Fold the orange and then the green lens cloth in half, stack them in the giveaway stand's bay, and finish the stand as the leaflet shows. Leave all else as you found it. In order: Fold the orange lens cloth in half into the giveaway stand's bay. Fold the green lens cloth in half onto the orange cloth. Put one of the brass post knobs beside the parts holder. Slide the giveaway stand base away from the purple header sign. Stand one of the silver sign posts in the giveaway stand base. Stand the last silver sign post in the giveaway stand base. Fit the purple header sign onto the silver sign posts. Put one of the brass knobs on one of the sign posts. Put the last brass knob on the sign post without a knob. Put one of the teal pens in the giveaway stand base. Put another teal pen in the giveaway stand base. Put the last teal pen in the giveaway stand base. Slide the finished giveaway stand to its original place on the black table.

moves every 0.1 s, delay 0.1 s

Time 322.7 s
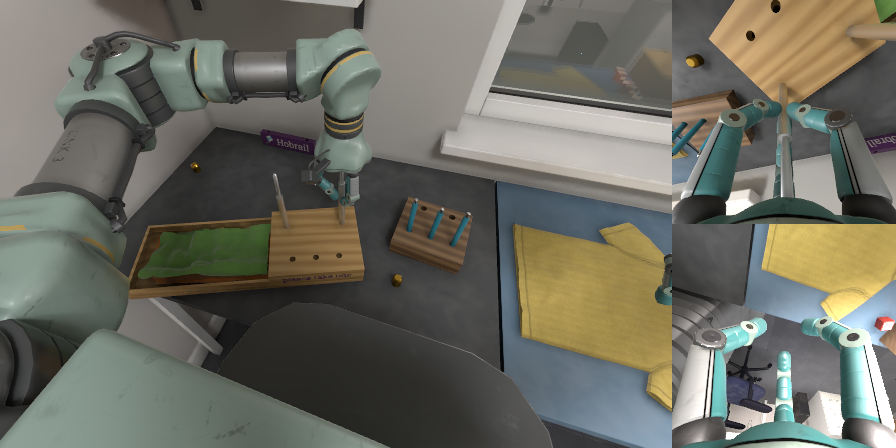C552 R601580280500600500587500451044t500470647i526515647m474515647e642529223 L505608349500600501400500509007t500512645i511495646m490495646e435550342 E519552

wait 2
L499505499
L499509499
L500515499
L500518499
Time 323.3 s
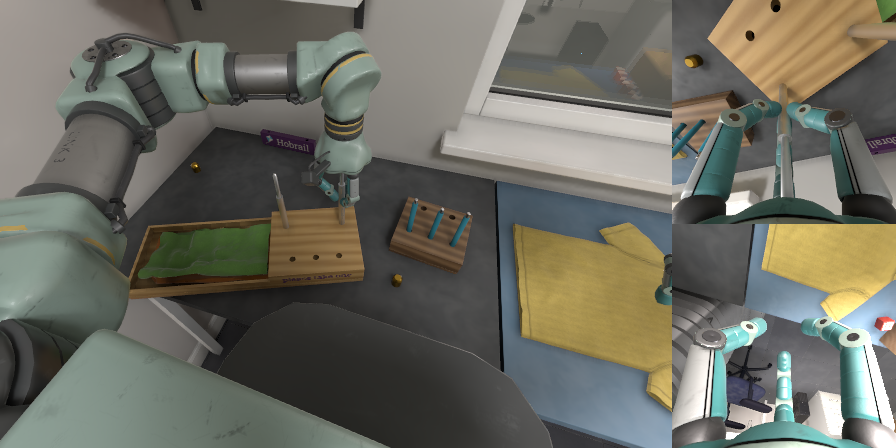C552 R601580280500600500587500451044t500470647i526515647m474515647e642529223 L505609349500600501400500509007t500512645i511495646m490495646e435551342 E519552

L500519499
L499518499
L499516499
L499514499
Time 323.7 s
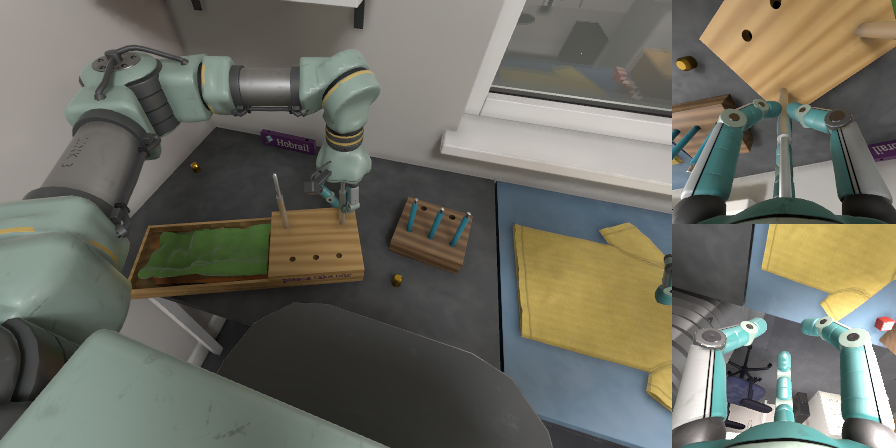C552 R601580280500600500587500451044t500470647i526515647m474515647e642529223 L505615349500600501400500509007t500512645i511495646m490495646e435555342 E519552

Lm516506491
Li485508491m515508491
L498513500499500500500
hold
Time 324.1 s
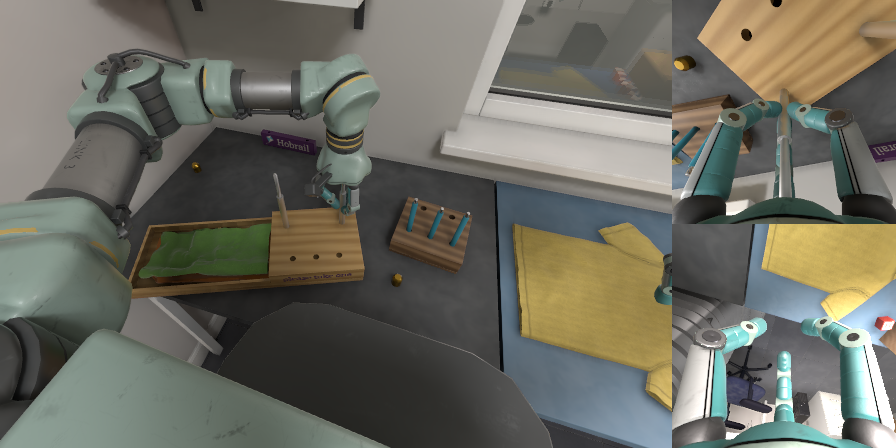C552 R601580280500600500587500451044t500470647i526515647m474515647e642529224 L505615350500600501400500509007t500512645i511495645m491495645e435555342 E519552

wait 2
L498510499t500494497i492504496m508504496
L498507499t500499500i499500500m501500500
L498502499t500501500i501499500m499499500
L497497499t500503500i502499500m498499500
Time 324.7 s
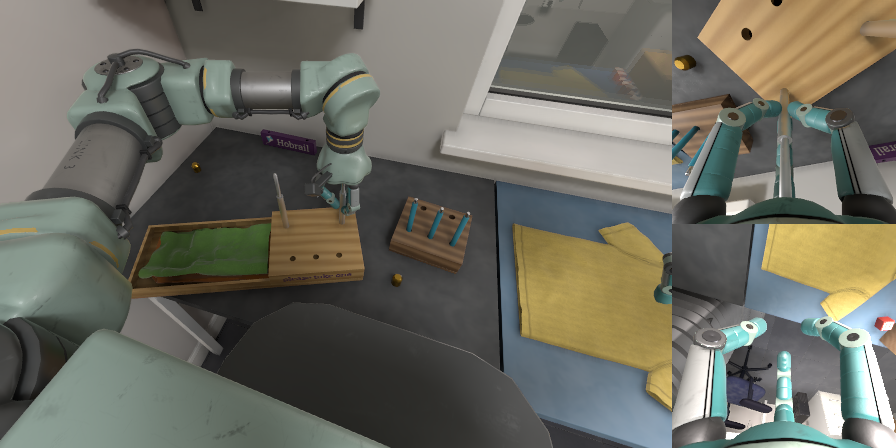C552 R601580281500600500587500451044t500470647i526515647m474515647e642529224 L505615350500600501400500509009t500514646i512495646m490495646e435555342 E519552

L497491499t500504500i503498500m497498500
L498482499t500509500i507495500m491495500
L499468499t500513500i512492500m486491500
L499454499t500511501i511493501m488492501
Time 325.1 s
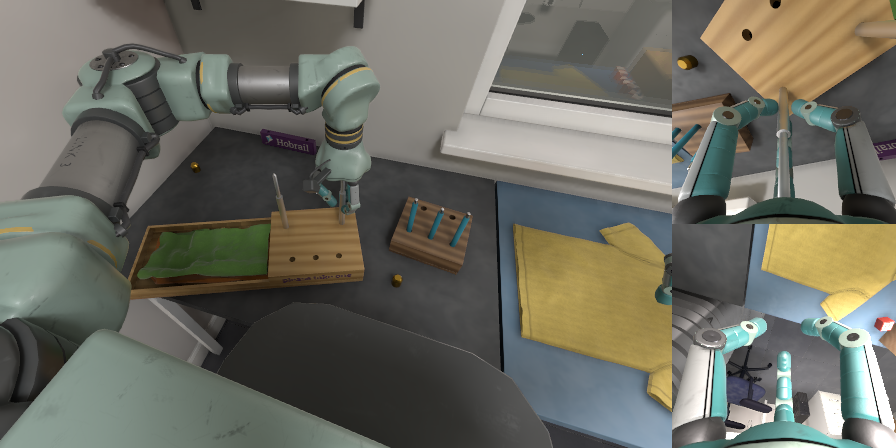C552 R601580280500600500587500451044t500470647i526515647m474515647e642529223 L505612349500600500400500509021t500520646i517492645m485492646e435554341 E519552

L498444501501501500500i507495501
L495440504503502499500
L489449514509507498500t500501500m498499500
L481463526516512497500t500501500i501499500
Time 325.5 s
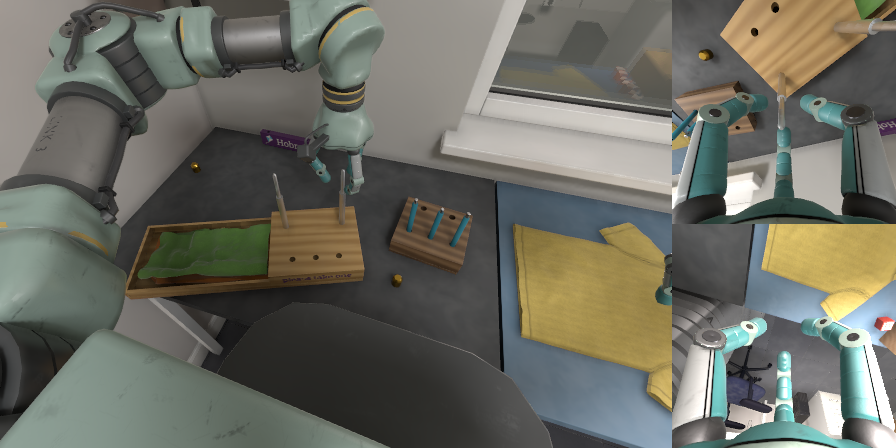C552 R601580280500600500587500451044t500470647i526515647m474515647e642529223 L504595350501600503401500511042t500529647i525486646m475486647e435543341 E519552

L474485538522519497500
L470504546526524497500
L471523549524527499500i495502499
L473536547520528502500
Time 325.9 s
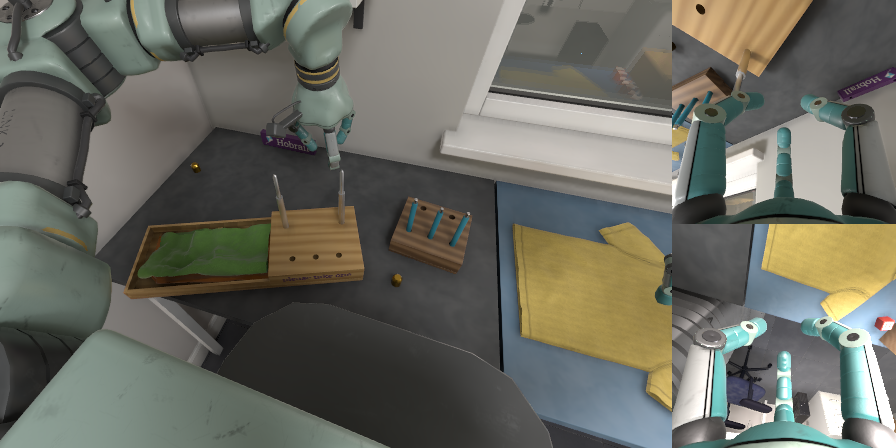C552 R601580280500600500587500451044t500470647i526515647m474515647e642529224 L497590364507596525405499532045t500530647i528484647m474485646e425538338 E519552

L474540547513524504500
L472537549509520505500
L468532553505515505500
L466527556503512504500
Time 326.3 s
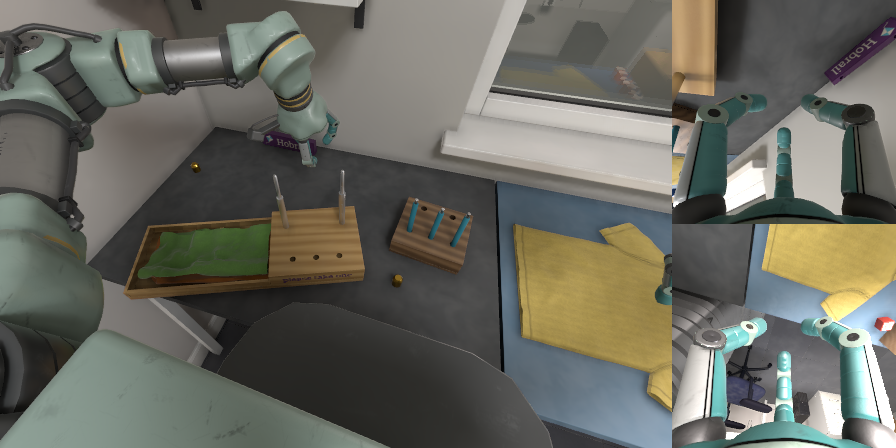C552 R601580280500600500587500451044t500470647i526515647m474515647e642529223 L489602380512592537417489555044t500530647i526485646m474485646e416547335 E519552

L464525558501510504500
L463524559501509503500
L463523559501509503500
L464522558501508503500
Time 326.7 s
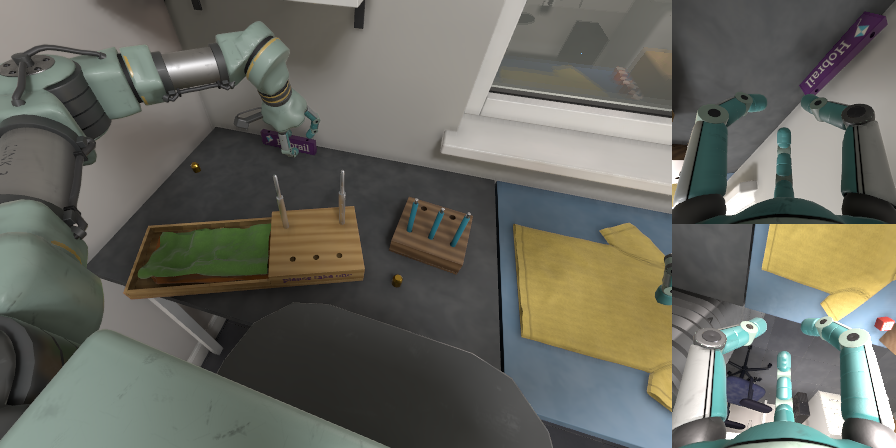C552 R601580280500600500587500451044t500470647i526515647m474515647e642529223 L477611399512592536425485564044t500530647i526485646m474485646e414552335 E519552

L469521556501508503500
L475518554501506503500
L486516548501505502500
L496512541
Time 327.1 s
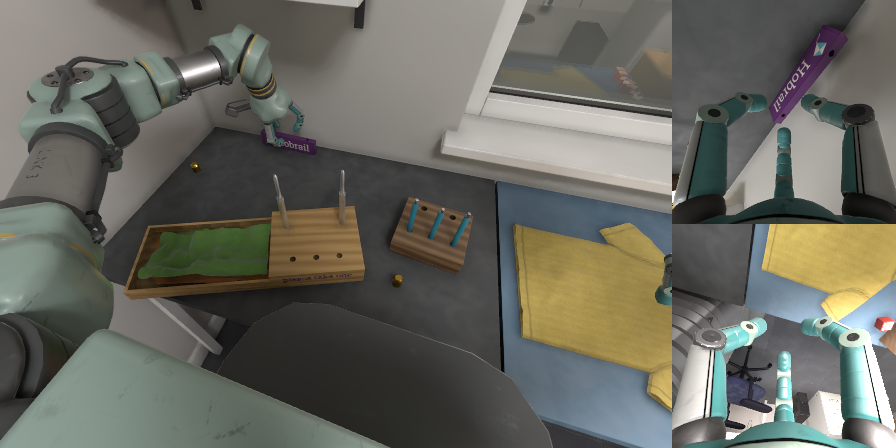C552 R601580280500600500587500451044t500470647i526515647m474515647e642529223 L467619418513593535431483570044t500530647i526485646m474485646e420557337 E519552

L503508530
L505504521
hold
hold
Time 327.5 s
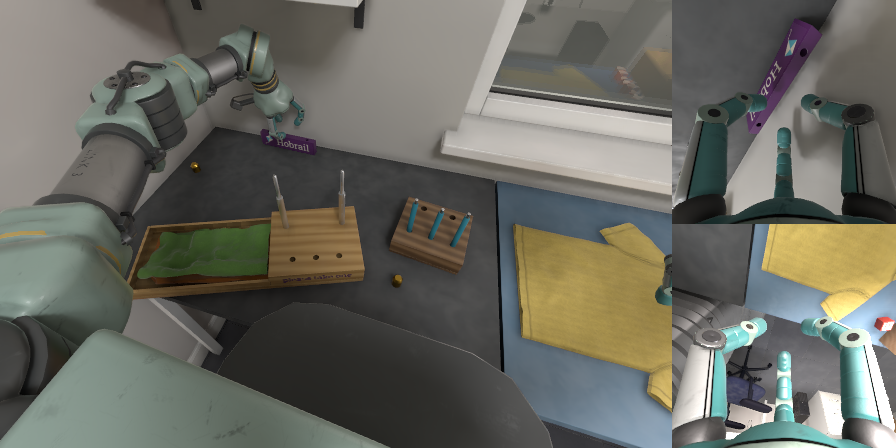C552 R601580280500600500587500451044t500470647i526515647m474515647e642529223 L468622428513593535433482572044t500530647i526485646m474485646e435560341 E519552

hold
hold
hold
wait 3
L500498497
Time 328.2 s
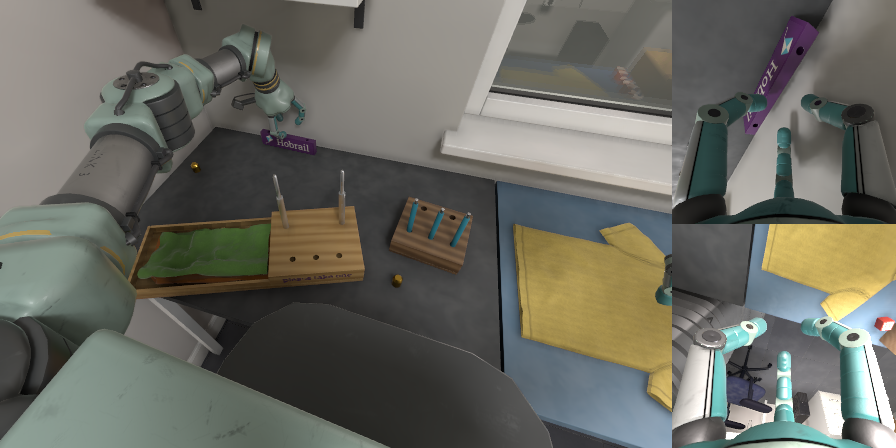C552 R601580280500600500587500451044t500470647i526515647m474515647e642529223 L468622429513593535432482571044t500530647i526485646m474485646e437560341 E519552

hold
hold
hold
L498502499
L498507500500501501500
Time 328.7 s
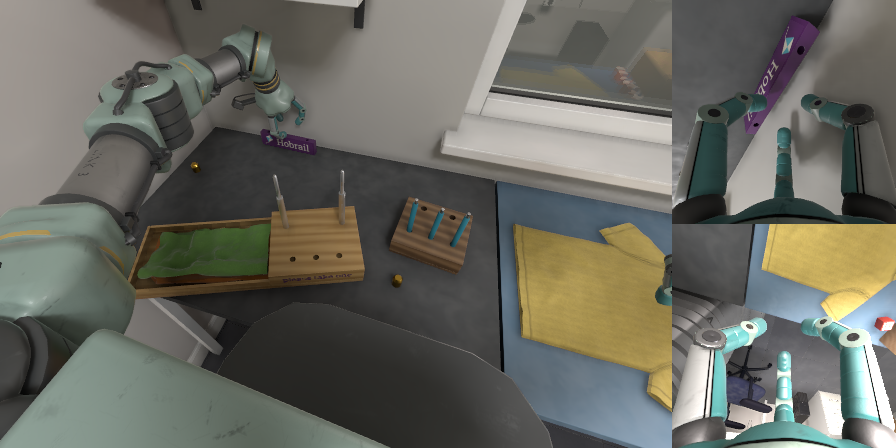C552 R601580280500600500587500451044t500470647i526515647m474515647e642529223 L468622429513593535432482571044t500530647i526485646m474485646e437560341 E519552

L498516501
L498522500
L499524499
L499523499
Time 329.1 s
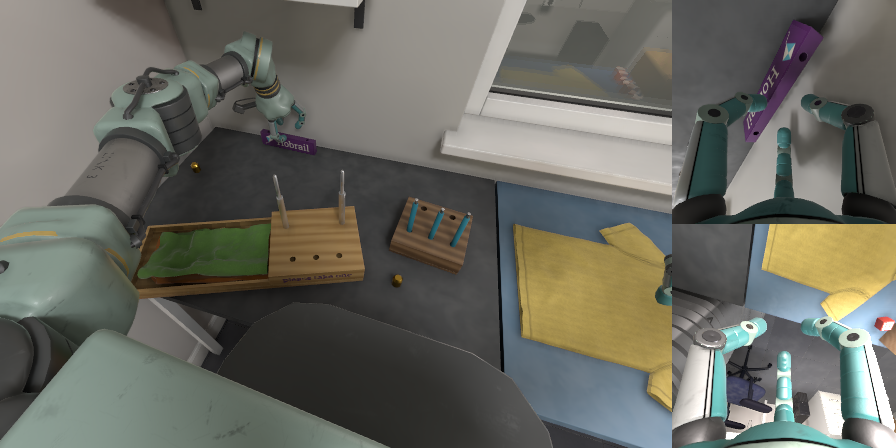C552 R601580280500600500587500451044t500470647i526515647m474515647e642529223 L468626430512593535433481572044t500530647i526485646m474485646e440563342 E519552

L499517498
L499512498
hold
hold
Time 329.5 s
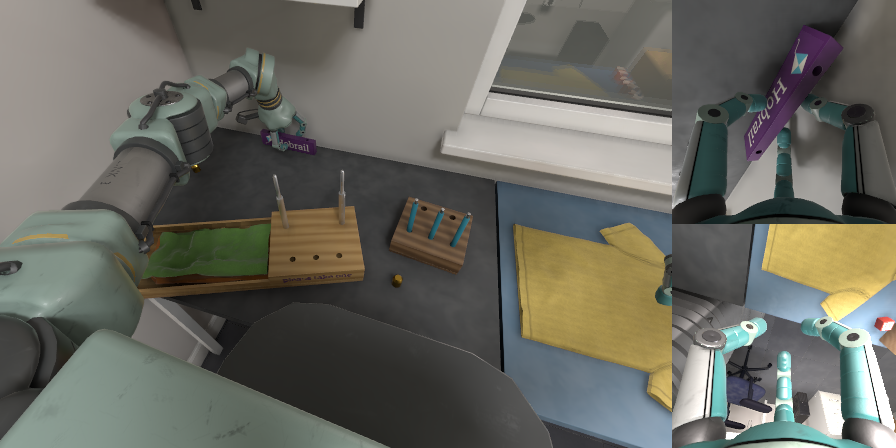C552 R601580280500600500587500451044t500470647i526515647m474515647e642529223 L467633430512593535433481572044t500530647i526485646m474485646e442567341 E519552

hold
hold
L500499497t500491500i493504500m507504500
Lt500488500i490506500m510506500
Lt500494500i495503500m505503500
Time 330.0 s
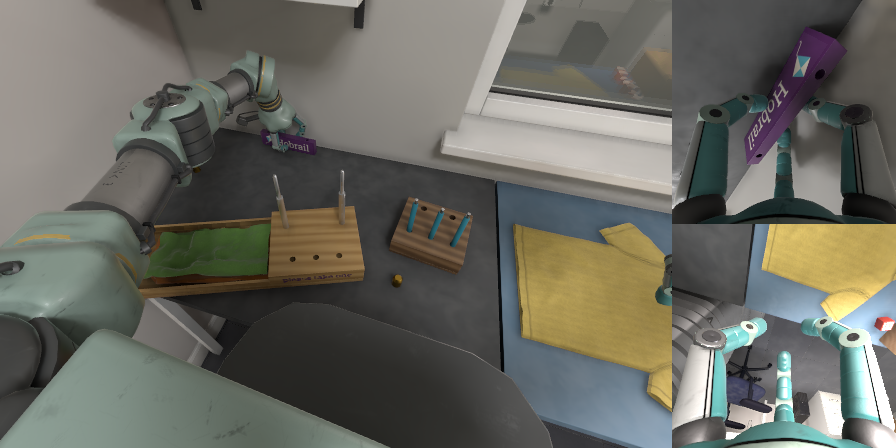C552 R601580280500600500587500451044t500470647i526515647m474515647e642529223 L467634430512593535433481572037t500526647i523487647m477487647e443567341 E519552

L500498497t500496498i495503498m505503498
Lt500495497i492505496m507504496
Lt500494497i491505496m508504496
Li493504497m506503498
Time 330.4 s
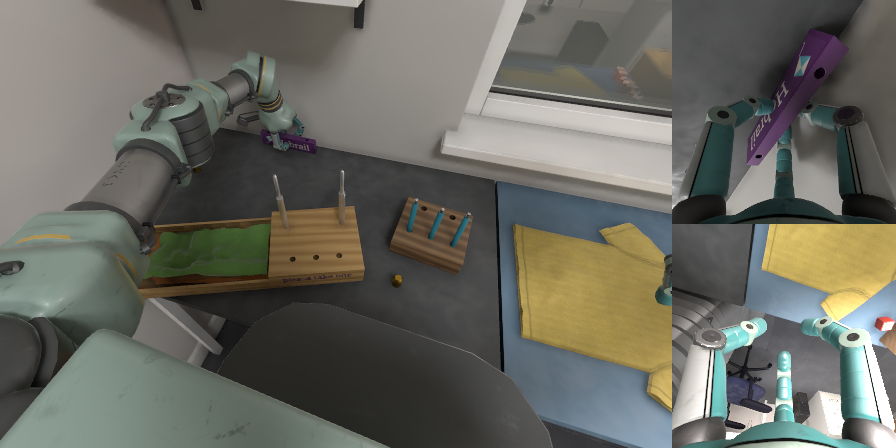C552 R601580280500600500587500451044t500470647i526515647m474515647e642529223 L468634430512593535433481572023t500519645i518490646m484491645e443567341 E519552

Lt500497499m504501499
Li493504497m503500500
hold
hold
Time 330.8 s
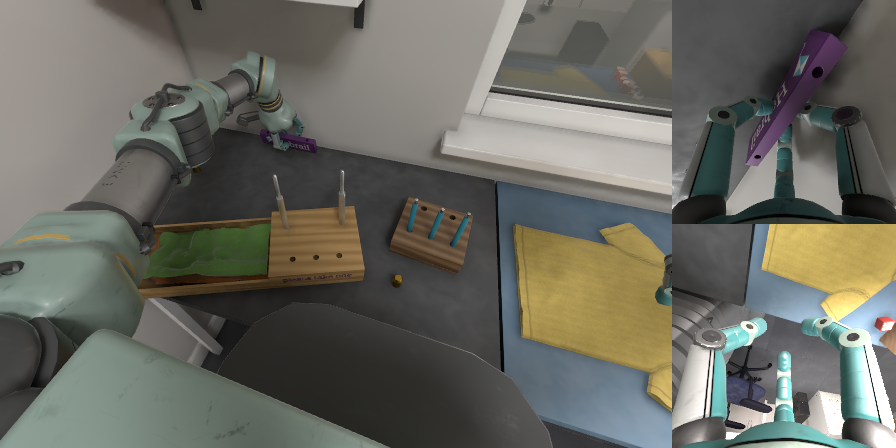C552 R601580280500600500587500451044t500470647i526515647m474515647e642529223 L468634430512593535433481572020t500517645i518490646m485493645e443567341 E519552

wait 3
L499496497
L499493495m504499499
L499488493t500498500
L499484489i493505497
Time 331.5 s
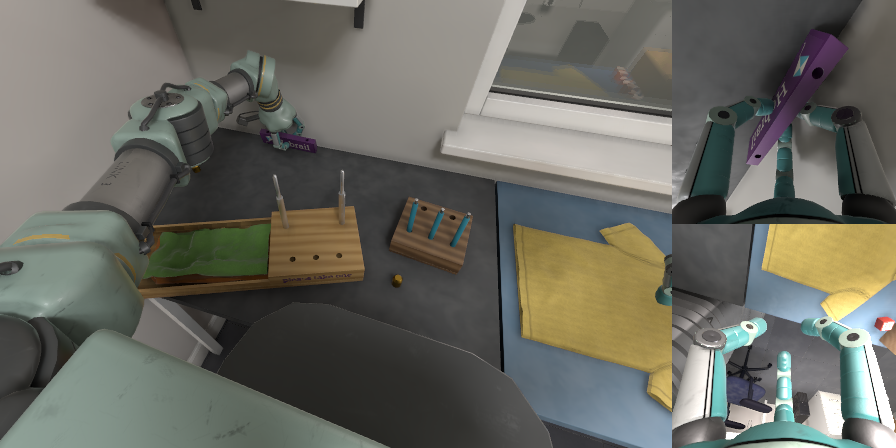C552 R601580280500600500587500451044t500470647i526515647m474515647e642529223 L468634430512593535433481572020t500517645i518490646m485493645e442567341 E519552

L502480481500499500500
L504477472500498499500t500498499m504500498
L508477461499497499500t500497498i492505496m505502497
L512476453499496499500t500496498i490505496m506503497
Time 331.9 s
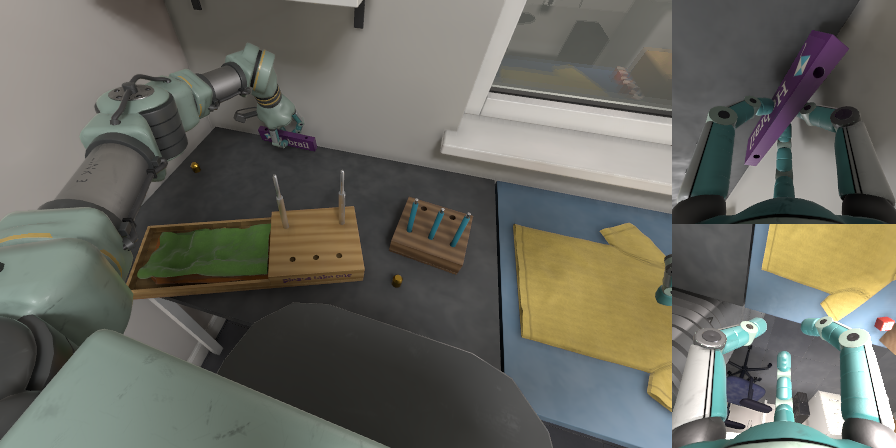C552 R601580280500600500587500451044t500470647i526515647m474515647e642529223 L468628425512593535433481571020t500517645i518490646m485492645e432563340 E519552

L516478446498496499500t500495498i490505495e467481491
L518477444499495499500i489506495m506502498
L519478442498495498500t500495498
L518478442498495498500
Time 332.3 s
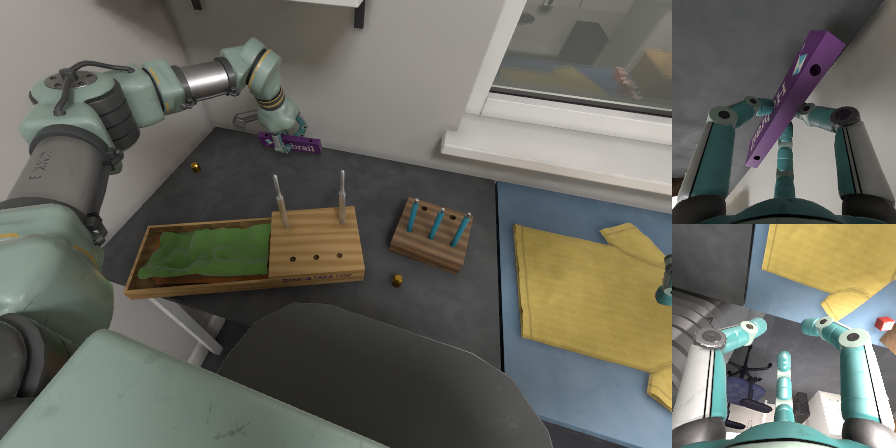C552 R601580280500600500587500451044t500470647i526515647m474515647e642529223 L473621409511593535429482568018t500516644i517490646m487494644e419557337 E519552

L518476443499495498500m506500498
L517472446500494498500i489507495
L516466449501494497500
L514461453501494497500i489508495
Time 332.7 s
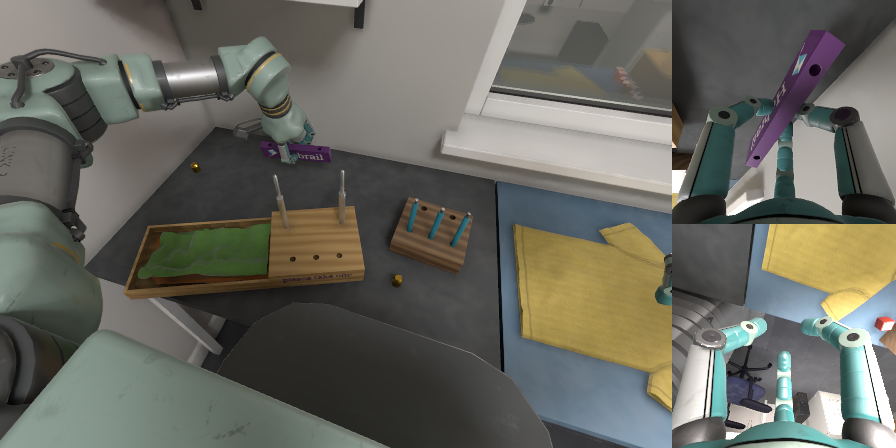C552 R601580280500600500587500451044t500470647i526515647m474515647e642529223 L479614391511593535425484564017t500515644i518490646m487495644e412552334 E519552

L513457456502494496500m506499498
L512454458502493496500
L511453459501492497500
L511454458498492498500
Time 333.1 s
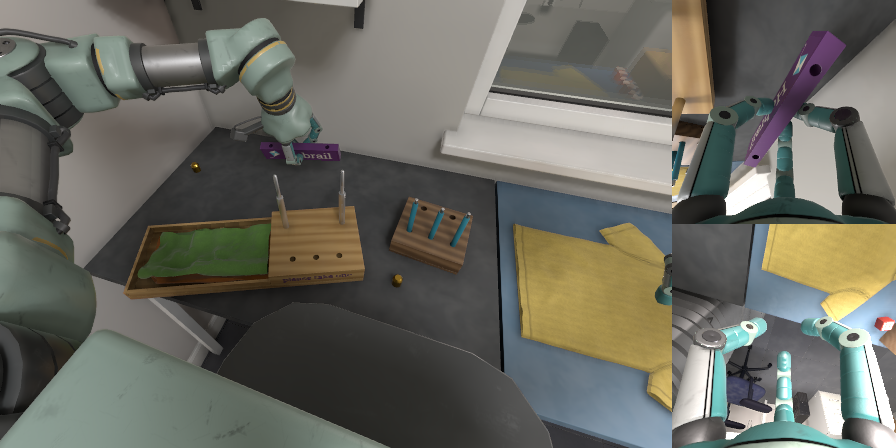C552 R601580280500600500587500451044t500470647i526515647m474515647e642529223 L483601377512592538419486558017t500515644i518490646m487494644e409546332 E519552

L511457458492491501500t500497499e514467502
L511460457487491503500i489508494
L510463458483491505500
L509469461481491506500
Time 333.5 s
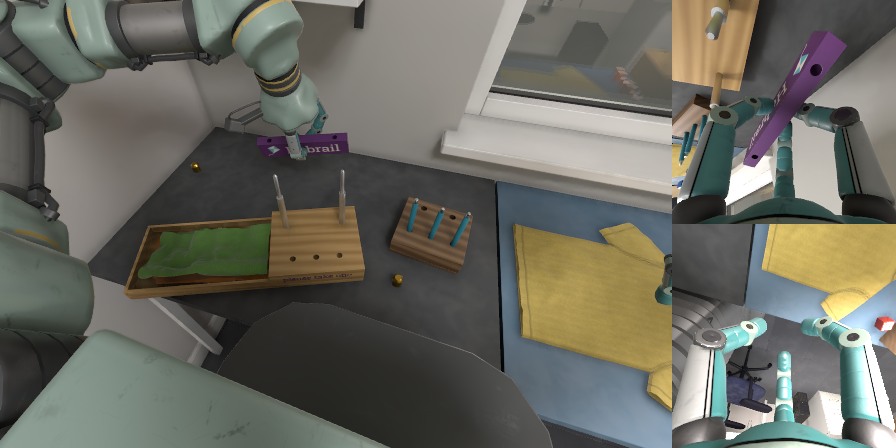C552 R601580280500600500587500451044t500470647i526515647m474515647e642529223 L487587363508594534414490550017t500516645i518490646m488494644e413536332 E519552

L507477467482493505500t500496498i489506495m505501498
L505485474486494504500
L503493483491496503500
L501499491495498502500
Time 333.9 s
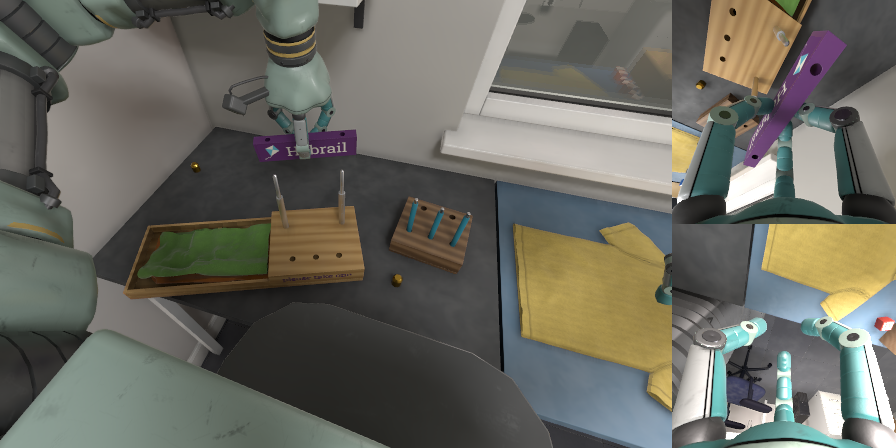C552 R601580280500600500587500451044t500470647i526515647m474515647e642529223 L489578351501599516410494544017t500515644i518490646m488495644e419528333 E519552

hold
hold
hold
L499499499
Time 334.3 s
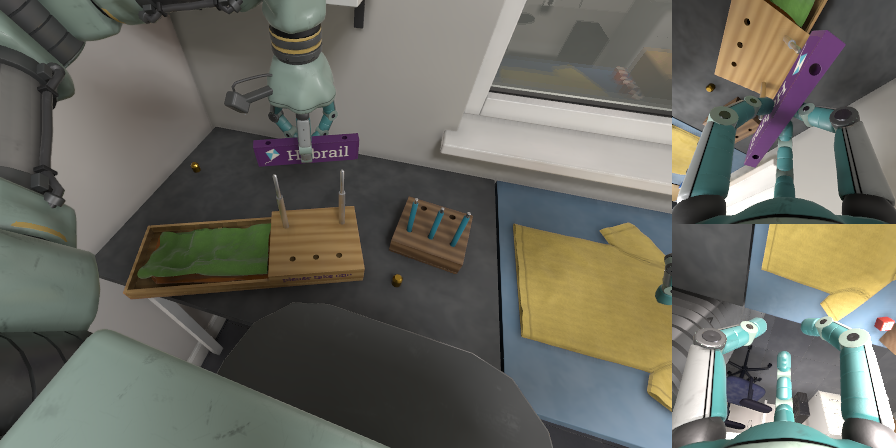C552 R601580280500600500587500451044t500470647i526515647m474515647e642529223 L490578349498599511410494542017t500515644i518490646m487495644e421528334 E519552

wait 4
L499499500
hold
hold
L498502500498500500500
L498505499495500500500
L498508499493500500500
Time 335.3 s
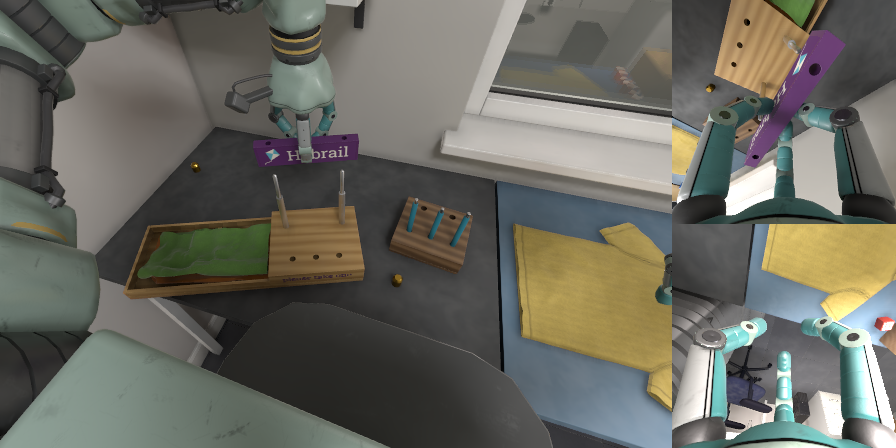C552 R601580280500600500587500451044t500470647i526515647m474515647e642529223 L490579349498599510410494542017t500515644i518490646m487495644e421528334 E519552

L498510499492500500500m506500498
L498511499494500500500
L498512499496500500500
L499511499i489507495
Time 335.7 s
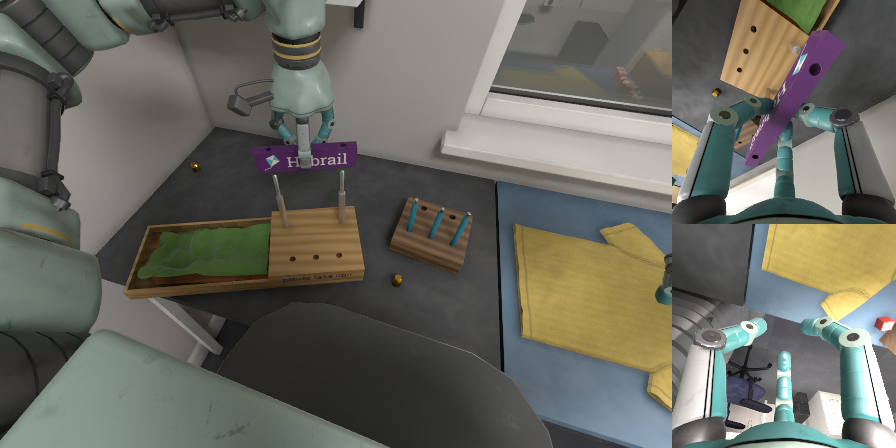C552 R601580280500600500587500451044t500470647i526515647m474515647e642529223 L489583349498600502410497543017t500515644i518490646m488495644e421531335 E519552

L499510499
L499510499
L499510499
L499510499t500497499
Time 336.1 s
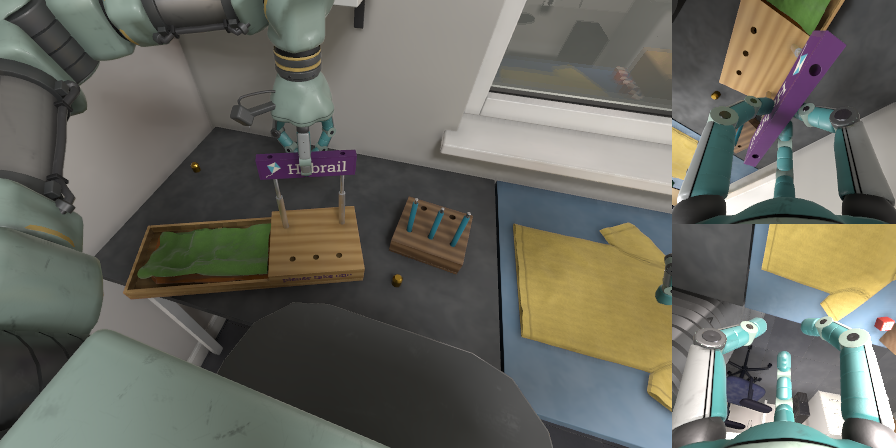C552 R601580280500600500587500451044t500470647i526515647m474515647e642529223 L489587349498600501410498543017t500515644i518490647m488495644e421533335 E519552

L500508499
L500505499
hold
hold
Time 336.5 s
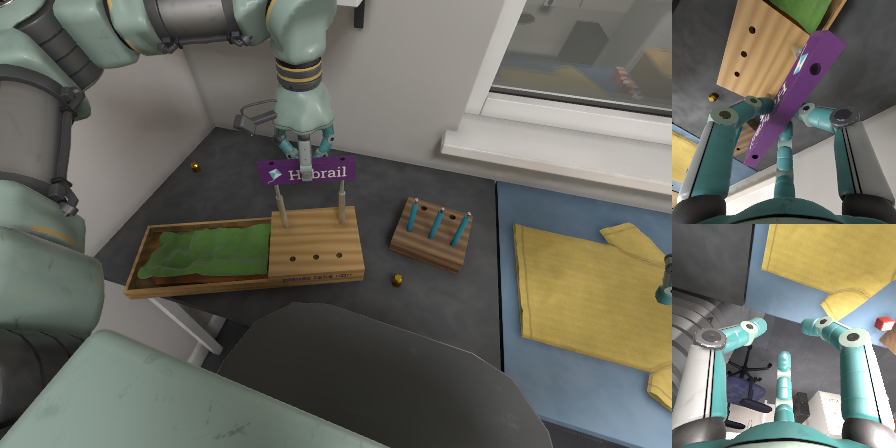C552 R601580280500600500587500451044t500470647i526515647m474515647e642529223 L489590349498600501410498543017t500516645i518490647m488495644e421535336 E519552

hold
L499503499
L499508500
L500514501500501499500
L500518501m506499498
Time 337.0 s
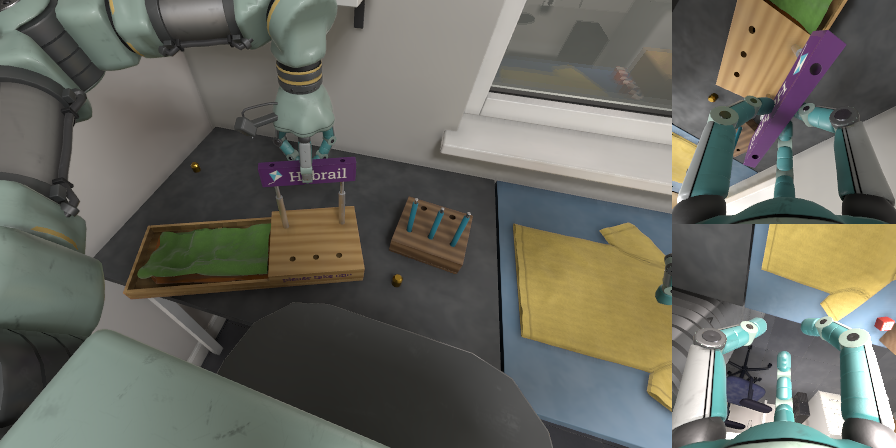C552 R601580280500600500587500451044t500470647i526515647m474515647e642529223 L489591349498600501410498543017t500516645i518490647m488495644e421536336 E519552

L500520501
L499520500
L499515500
L499511499t500498499i491506495m504499498
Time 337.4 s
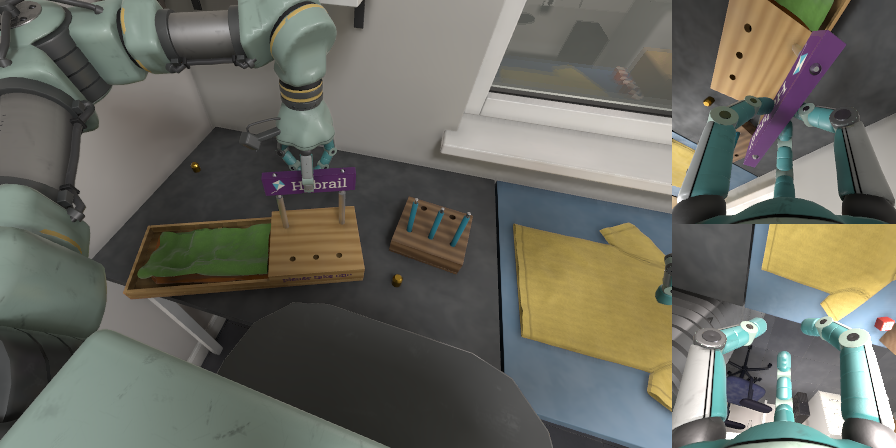C552 R601580280500600500587500451044t500470647i526515647m474515647e642529223 L489597349499600501410499544017t500515645i518490647m488494644e421540337 E519552

Lt500499500i493506496m503498499
hold
Lt500498499i491506496
Lt500497499m505499499
Lt500496498i489506495m506499498
hold
Lt500498499i494503497m503499499
L499500499t500501500i500501500m499500500
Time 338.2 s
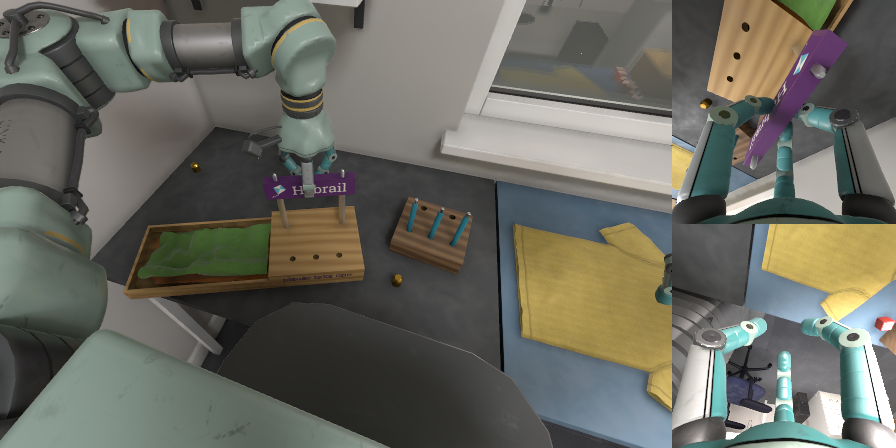C552 R601580280500600500587500451044t500470647i526515647m474515647e642529223 L489600350499600501410499544018t500516644i519490646m487495643e421542337 E519552

Lt500502500i501499500m498499500
L499498499t500503500i502499500m497498500
L499495499t500504501i503498500m497497501
L499489499t500509501i506497500m493495502
L500480499t500509501i505497500m492494502
L500468498500501500500t500507501i502498500m493495502
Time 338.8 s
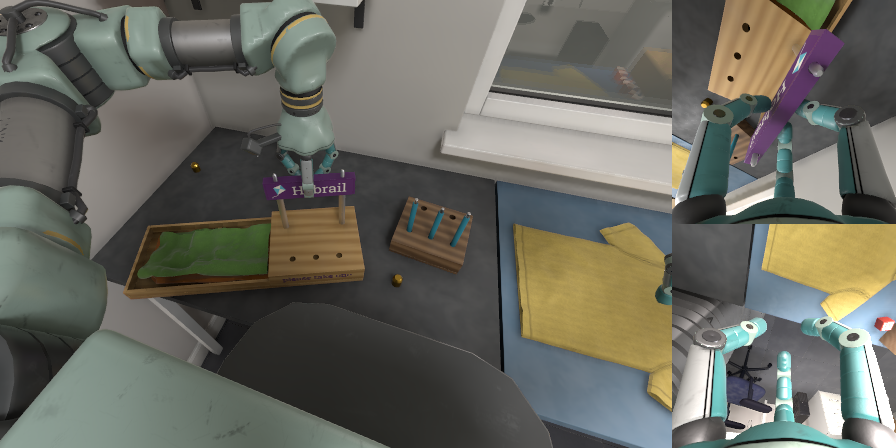C552 R601580280500600500587500451044t500470647i526515647m474515647e642529223 L489598349499600501410499544029t500522645i523488646m482491644e421541337 E519552

L505463493500503500500t500504501m495496502
L513465485500507500500
L523476474500512500500m498498501
L533489463499517500500
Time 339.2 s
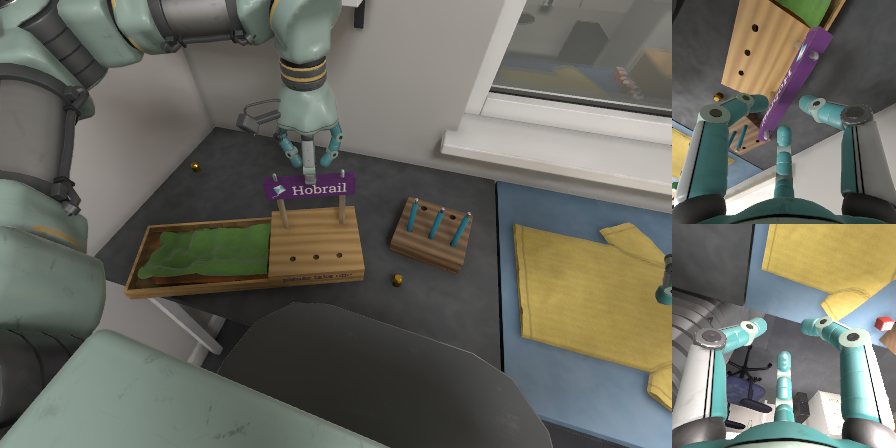C552 R601580280500600500587500451044t500470647i526515647m474515647e642529223 L492588347499600501412499548039t500528646i524486646m477487646e422535336 E519552

L540504458499520499500
L544516458499520499500
L545528463499518499500
L545538469499516499500
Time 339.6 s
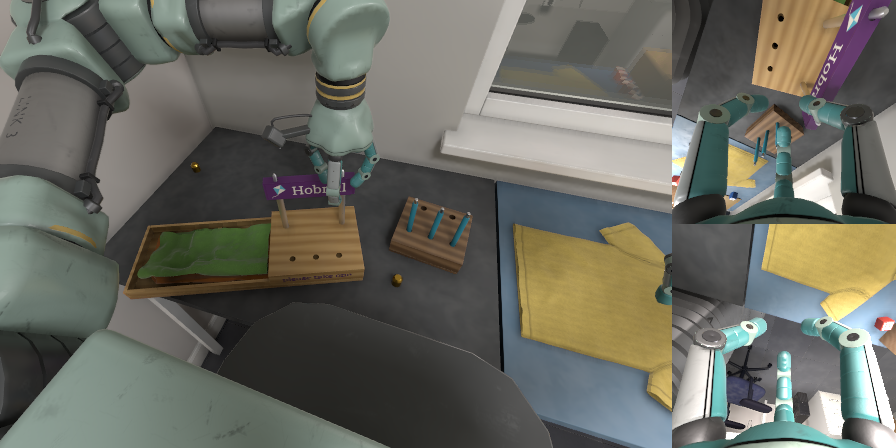C552 R601580280500600500587500451044t500470647i526515647m474515647e642529223 L505589334500600501424499565040t500528646i524486646m476486646e433534339 E519552

L544545472500514499500
L543548475500513499500
L542549476500512499500
L540549478500512500500
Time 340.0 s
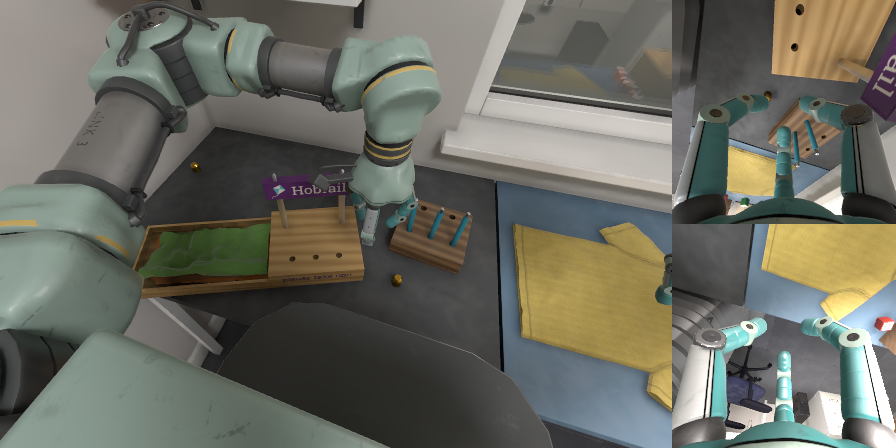C552 R601580280500600500587500451044t500470647i526515647m474515647e642529223 L520604325500600500436500577040t500528646i524486646m476486646e450543342 E519552

L533549481500510500500
L524547486500507499500
L514541491500504499500
L506532495
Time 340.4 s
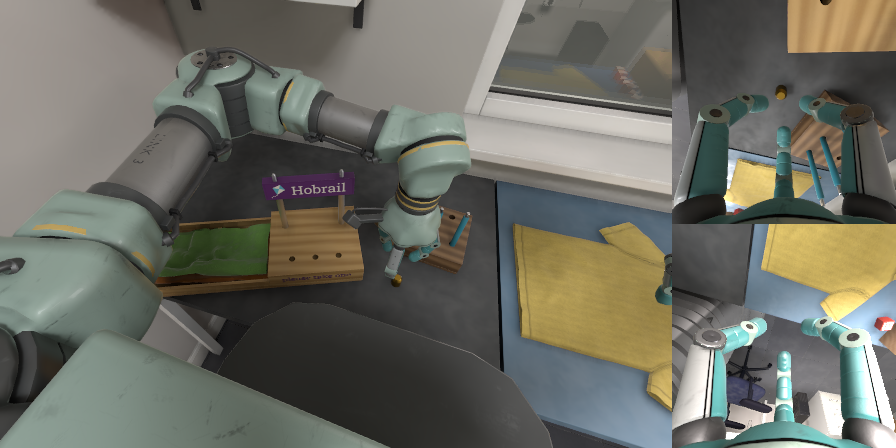C552 R601580280500600500587500451044t500470647i526515647m474515647e641529223 L530620320500600500444500583040t500528646i524486646m476486646e463553342 E519552

L501521498
hold
hold
hold
